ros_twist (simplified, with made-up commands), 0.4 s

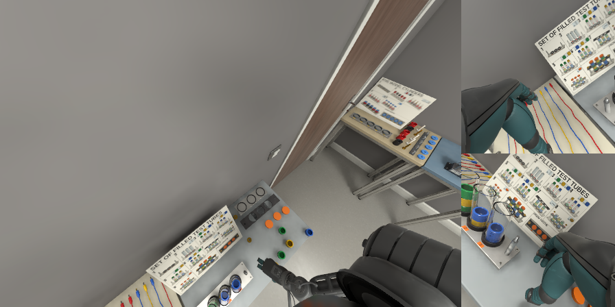R 69 -151 119, 0 0 -100, 96 26 0, 49, tips 15 15 124, 24 79 126, 6 79 125, -10 40 66. L 82 368 243, 0 0 -100, -100 2 0, 96, tips 15 12 123, 21 -106 124, 4 -106 125, -13 -107 122. Base. Camera 217 -43 1057, 45 -34 -83, -60 -80 0

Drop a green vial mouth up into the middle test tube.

right_twist: {linear: {x: -0.028, y: -0.194, z: -0.100}, angular: {x: 0.01, y: 0.00, z: -0.16}}
right_gripper: {position: 0.049}
right_thumb: {thumb_x: 0.000, thumb_y: 0.000, thumb_z: 0.000}
right_index: {index_x: 0.000, index_y: 0.000, index_z: 0.000}
right_middle: {middle_x: 0.000, middle_y: 0.000, middle_z: 0.000}
right_ring: {ring_x: 0.000, ring_y: 0.000, ring_z: 0.000}
left_twist: {linear: {x: 0.000, y: 0.000, z: 0.000}, angular: {x: 0.00, y: 0.00, z: 0.00}}
left_gripper: {position: 0.096}
left_thumb: {thumb_x: 0.000, thumb_y: 0.000, thumb_z: 0.000}
left_index: {index_x: 0.000, index_y: 0.000, index_z: 0.000}
left_middle: {middle_x: 0.000, middle_y: 0.000, middle_z: 0.000}
left_ring: {ring_x: 0.000, ring_y: 0.000, ring_z: 0.000}
cmd_vel: {linear: {x: 0.000, y: 0.000}, angular: {z: 0.000}}
